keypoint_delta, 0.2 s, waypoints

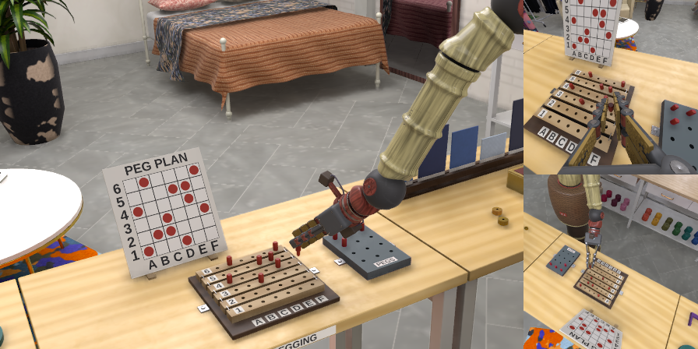R 47 737 1259, -58 66 48, 63 -1 78, 11. Camera 851, -2 41 91, 100 5 0

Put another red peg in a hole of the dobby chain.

R458500465504500505489501488
